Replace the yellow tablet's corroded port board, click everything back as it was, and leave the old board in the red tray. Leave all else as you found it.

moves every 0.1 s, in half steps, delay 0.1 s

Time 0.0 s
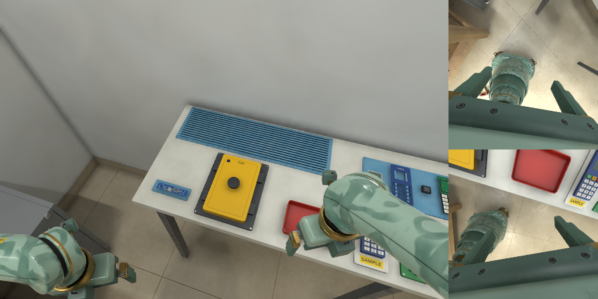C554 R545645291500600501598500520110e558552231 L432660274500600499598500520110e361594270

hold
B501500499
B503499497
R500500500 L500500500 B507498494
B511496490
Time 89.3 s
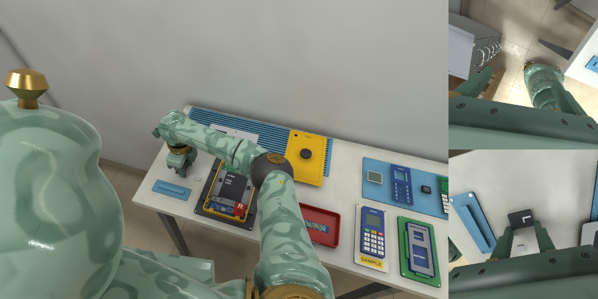C554 R465688365500600500531500595039e522625322 L389660347500600499599500486110e330597306

R514478484
R530470469
R546472451
R558478436e583496484
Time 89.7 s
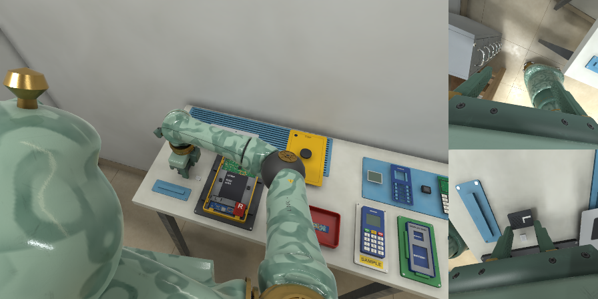C554 R469683361500600501531499595039e528623322 L389660347500600499599500486110e330597306

R565484429e585498476
R565490427e582498471
R565496425
R565502427
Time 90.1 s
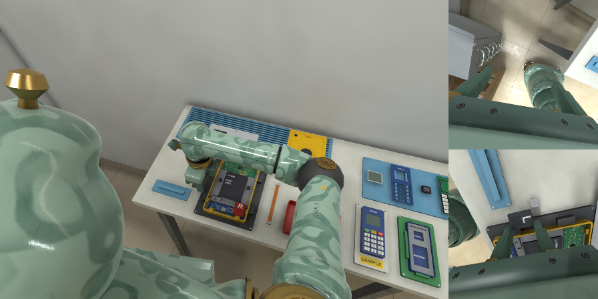C554 R482680346500600501531499595039e546622317 L389660347500600499599500486110e330597306

R556510438
R542514453
R523510473
hold
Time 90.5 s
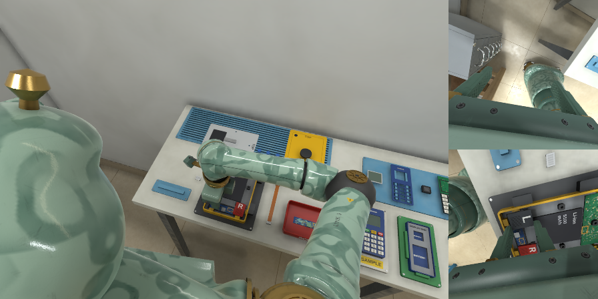C554 R493682334500600501531499595039e560623310 L389660347500600499599500486110e330597306

hold
hold
hold
R500506500500502500500
R500510500
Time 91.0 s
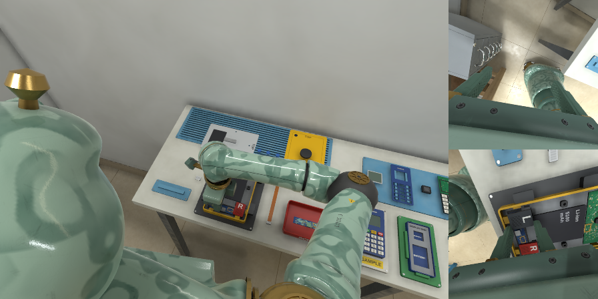C554 R493682334500600500531500595039e561623309 L389660347500600499599500486110e330597306

R498508498500502500500
R498506498
R500504498
R500504498
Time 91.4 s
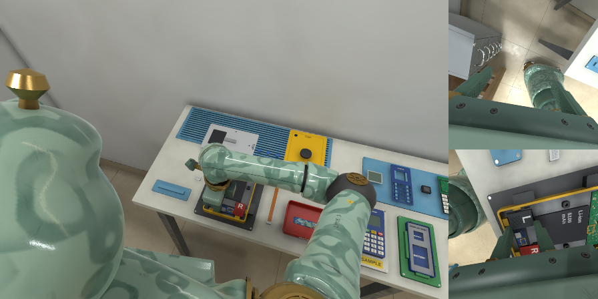C554 R493684334500600500532500595039e560624309 L389660347500600499599500486110e330597306

R500504500
R500504500500500500510
R500502500500500500504
hold
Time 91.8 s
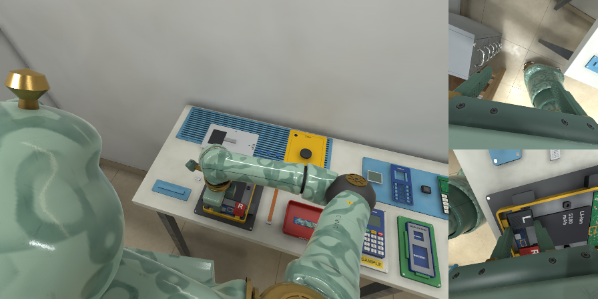C554 R493685334500600500532500595045e560625309 L389660347500600499599500486110e330597306

hold
hold
hold
R500484498
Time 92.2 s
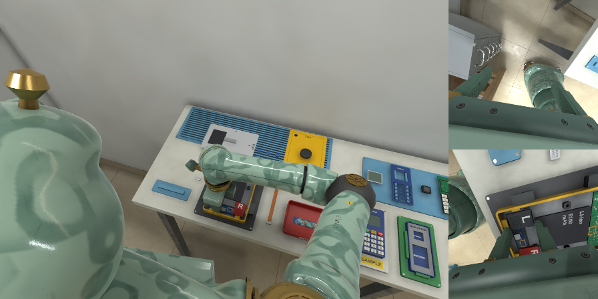C554 R493685334500600500532500595043e560625309 L389660347500600499599500486110e330597306

R498470500500500500480
R486470516
R471478537
R457488557
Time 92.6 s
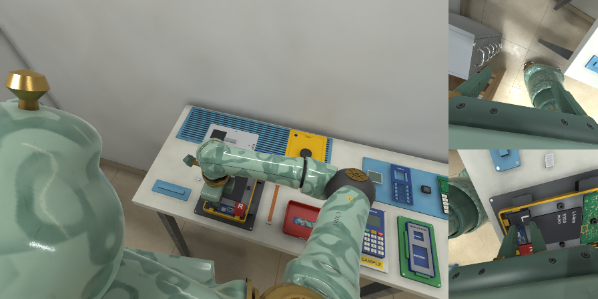C554 R491680336500600500532500595023e559622310 L389660347500600499599500486110e330597306

R450496569
R445504570
R448512568
R457524555502498500500
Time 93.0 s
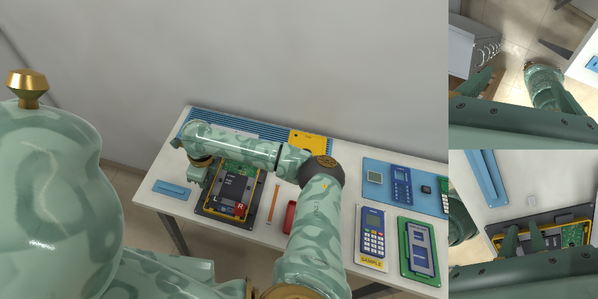C554 R480680350500600500532500595023e546621318 L389660347500600499599500486110e330597306

R471530539
R486522518
hold
R502500500
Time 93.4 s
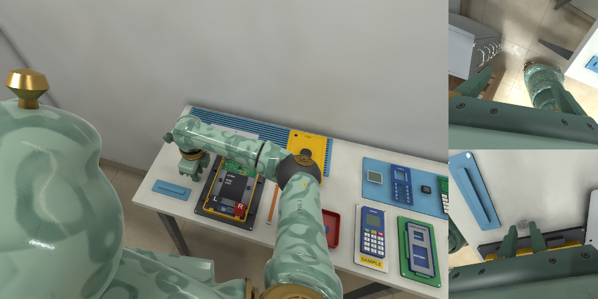C554 R475685357500600500532500595023e536624320 L389660347500600499599500486110e330597306

hold
hold
hold
R500508500
R500518500
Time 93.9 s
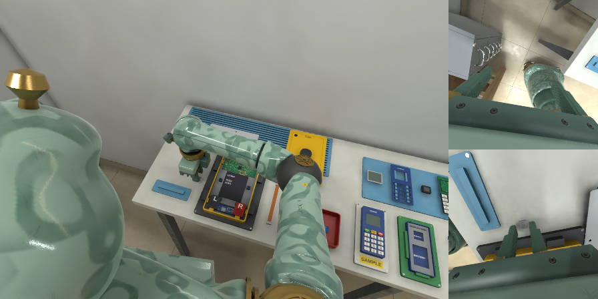C554 R475685357500600500532500595023e536624320 L389660347500600499599500486110e330597306

R500518498
R500512498
R500506500500502500500
hold
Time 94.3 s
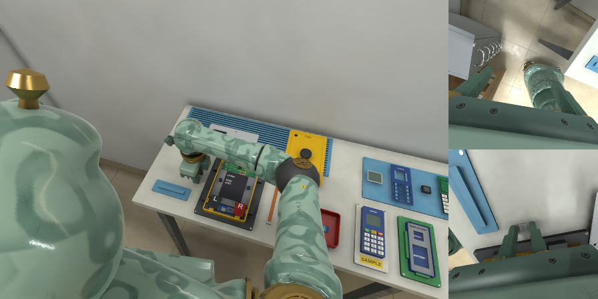C554 R475688358500600500532500595023e536626319 L389660347500600499599500486110e330597306

hold
R500498498500500502477
hold
hold
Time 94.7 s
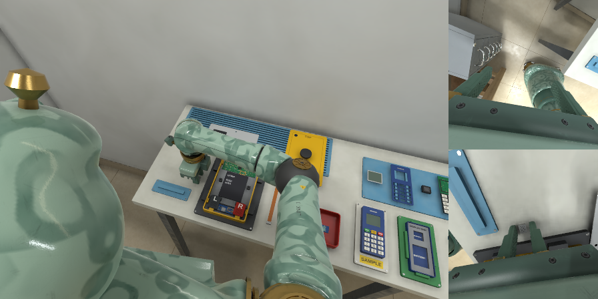C554 R475689358500600500532500595014e536626319 L389660347500600499599500486110e330597306

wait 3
R500496500
R500494500
R500492500
R502490496
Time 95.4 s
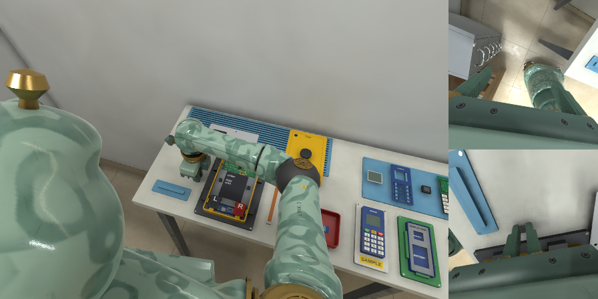C554 R475688358500600500532500595012e536626319 L389660347500600499599500486110e330597306

R514478482
R529466461
R544466439e563488481
R555476424498498498500
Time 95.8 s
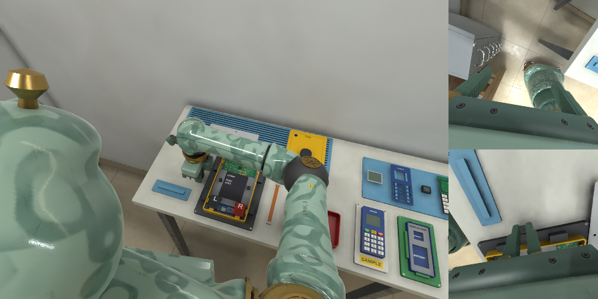C554 R478684354499600501533500595012e541624319 L389660347500600499599500486110e330597306

R560488415
R560496415
R553506428
R541514442
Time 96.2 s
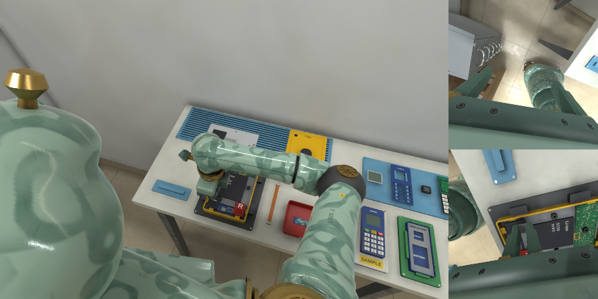C554 R490680337500600501532499595012e558622311 L389660347500600499599500486110e330597306

R522510468
hold
R500500498
hold
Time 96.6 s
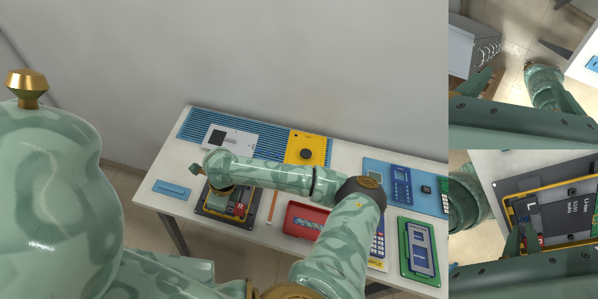C554 R496682329500600500532500595012e564623307 L389660347500600499599500486110e330597306

hold
R500504498
R500510498
R498508498
R498504498
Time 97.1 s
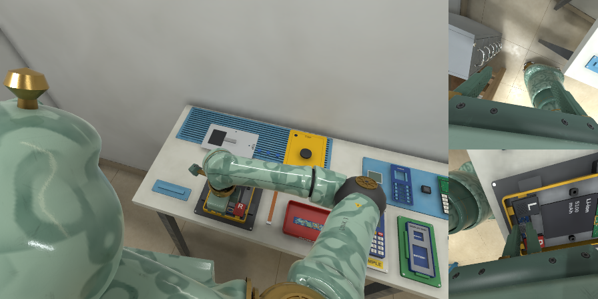C554 R496684329500600500532500595012e564624306 L389660347500600499599500486110e330597306

R500504498
R500506498
R500506500
R500506500
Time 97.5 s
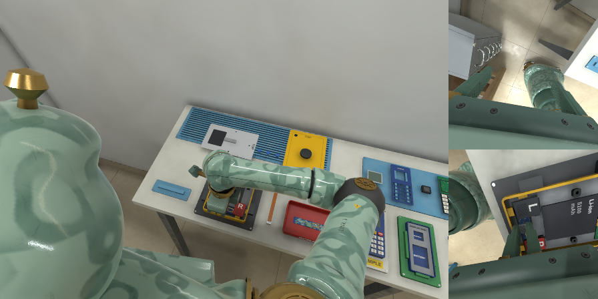C554 R496685329500600500532500595012e563624306 L389660347500600499599500486110e330597306

hold
hold
R500506498
R500510498
R500512498
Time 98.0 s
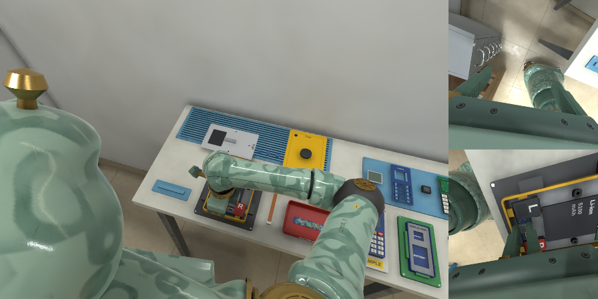C554 R495685329500600500532500595012e563625306 L389660347500600499599500486110e330597306

hold
hold
R500504498
R500500498500500500510
R500500498500500502503
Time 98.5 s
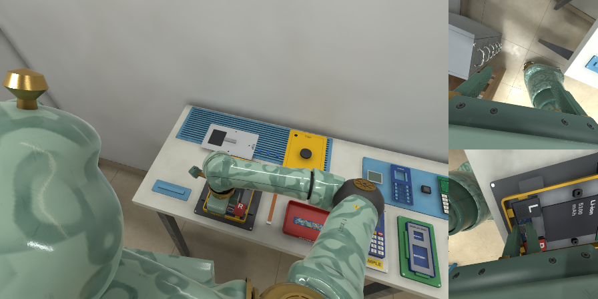C554 R495685329500600500532500595012e563625306 L389660347500600499599500486110e330597306

R500496498
R498484496
R502470500500504500500
R522470503500526500500
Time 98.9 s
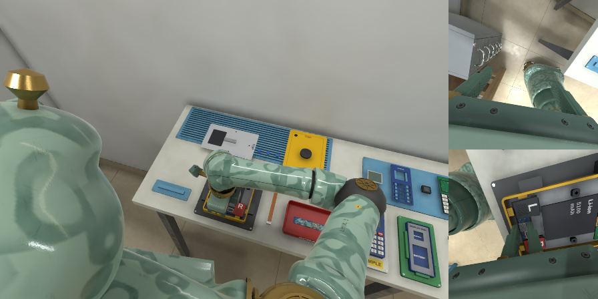C554 R496683329500600500532500595015e564624306 L389660347500600499599500486110e330597306

R545478507500552498500
R567488510498576498500
R581492512500590500500
R587498512500598500500e553484448
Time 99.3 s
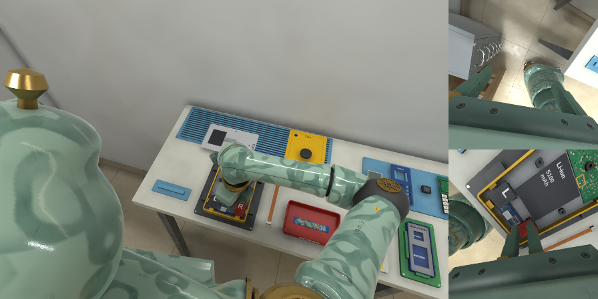C554 R506679331500600500569500572015e570618303 L389660347500600499599500486110e330597306

R587502514500596500500e547488447
R585508514500596498500
R583514514500596498500
R567524510500584498500
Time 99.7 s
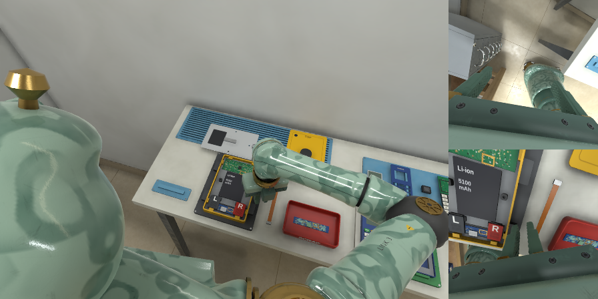C554 R525680334500600500600500508015e581615292 L389660347500600499599500486110e330597306

R548528506500566500500
R526518503500538500500
R508506501
hold
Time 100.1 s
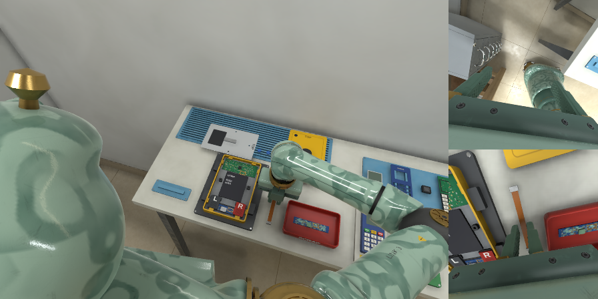C554 R534685336500600500595500468015e584615286 L389660347500600499599500486110e330597306

hold
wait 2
R500508500
R500516500
R500518500
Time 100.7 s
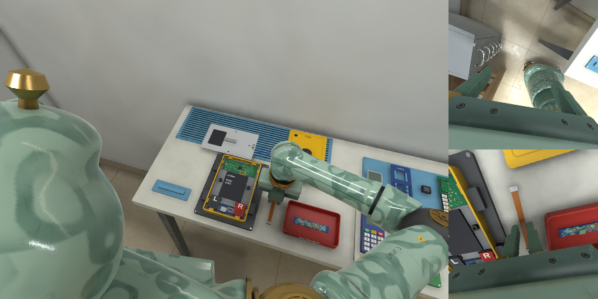C554 R534686335500600500595500468015e584615286 L389660347500600499599500486110e330597306

R500512500
hold
hold
R500500500500502500494
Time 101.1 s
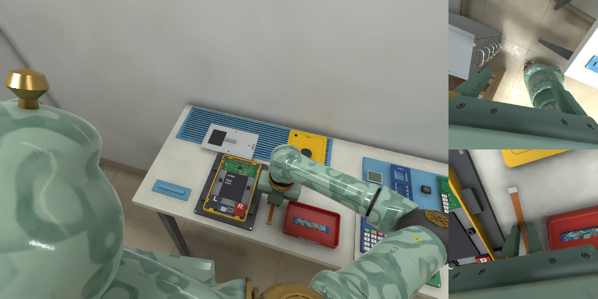C554 R534688335500600500595500469015e584617286 L389660347500600499599500486110e330597306

hold
hold
R500500498500498500497
hold
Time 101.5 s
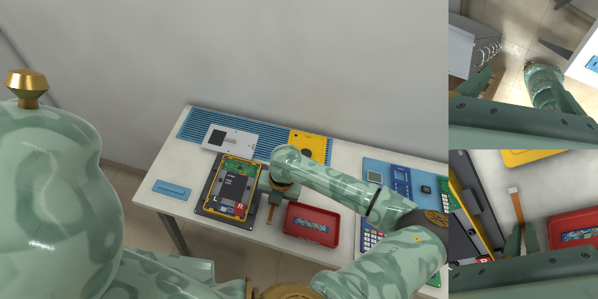C554 R534689336500600500595500468011e583617286 L389660347500600499599500486110e330597306

hold
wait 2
R500496500
R500494500
R500492500
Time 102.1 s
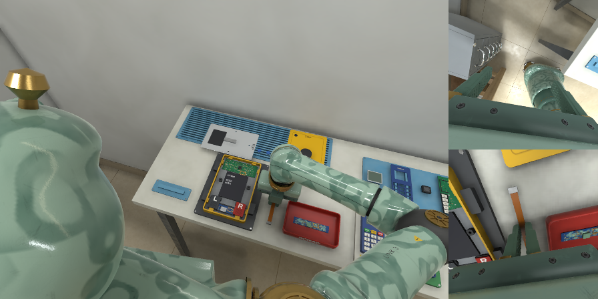C554 R534688336500600500595500469010e584617286 L389660347500600499599500486110e330597306

R496490500
R483478504
R464466512
R443466519
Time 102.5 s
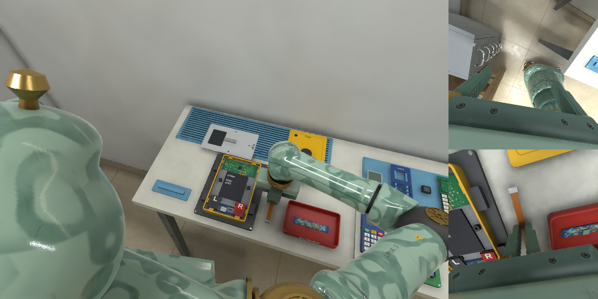C554 R531685336500600500595500468010e583616287 L389660347500600499599500486110e330597306

R427474524
R416486526
R416496526
R429506522
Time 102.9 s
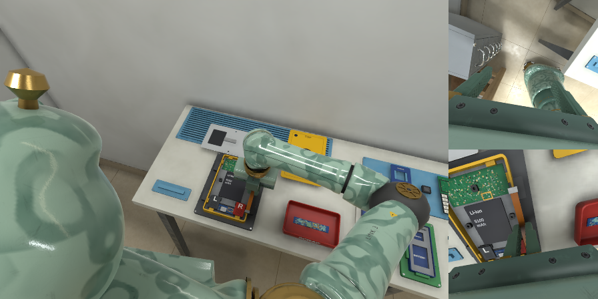C554 R515680342500600500595500469010e575615299 L389660347500600499599500486110e330597306

R448512516
R471510509
hold
hold
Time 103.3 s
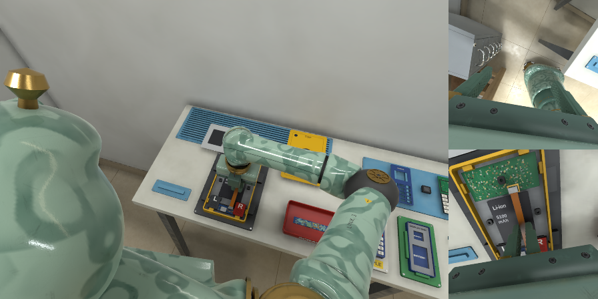C554 R506682345500600500595500469010e566617307 L389660347500600499599500486110e330597306

hold
hold
R500506500
R500514500
R500512500
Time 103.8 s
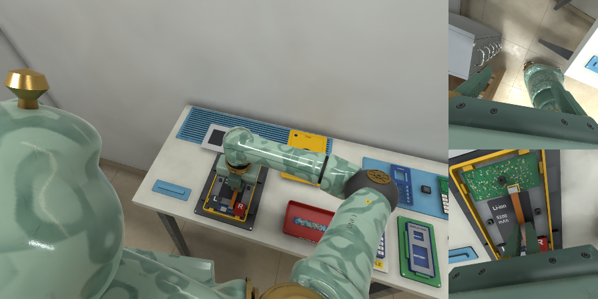C554 R506683345500600500595500469010e566617307 L389660347500600499599500486110e330597306

R500506498
R500504498
R500504498500500500506
hold
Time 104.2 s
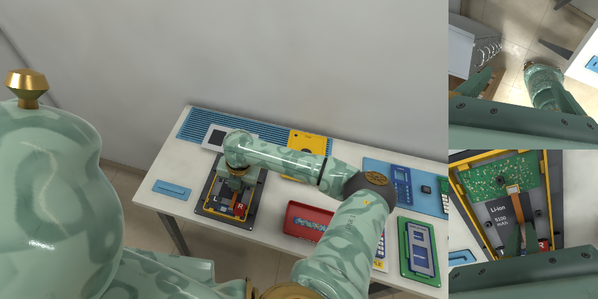C554 R506685345500600500595500469010e566619306 L389660347500600499599500486110e330597306

hold
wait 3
R500492500
R500486500500500500484
R500488500
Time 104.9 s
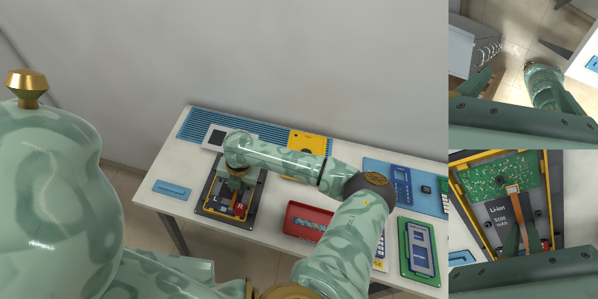C554 R506685345500600500595500469016e566618306 L389660347500600499599500486110e330597306

hold
hold
R500500498
R500504498
R500508498
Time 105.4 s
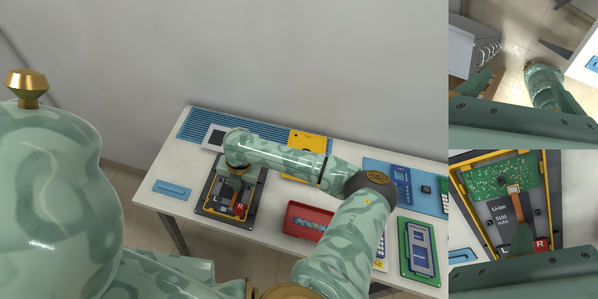C554 R506683345500600500595500469000e566618307 L389660347500600499599500486110e330597306

R500510500
R500512500
R500514498
R498518500
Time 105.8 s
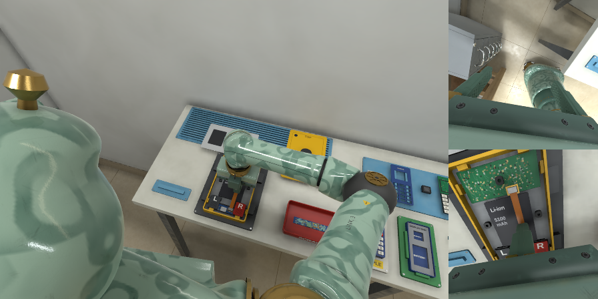C554 R506685345500600500595500468000e566619306 L389660347500600499599500486110e330597306

R498520500
hold
hold
R500494500
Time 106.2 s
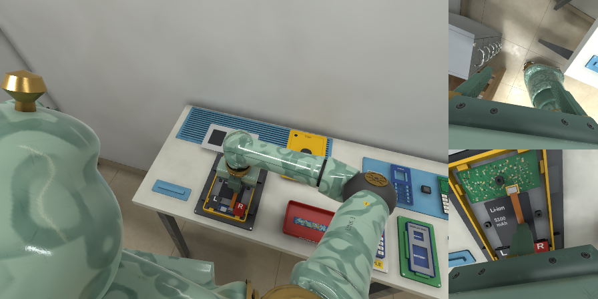C554 R506685345500600500595500468000e566619306 L389660347500600499599500486110e330597306

R500474504500500500540
R497466528500500500540
R494472554500500500540
R490484583500500500524
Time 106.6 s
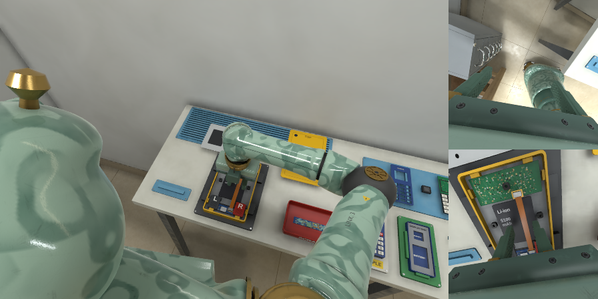C554 R506680349500600500595500469044e565616308 L389660347500600499599500486110e330597306

R490490602
R489494609
R491498610
R491502610
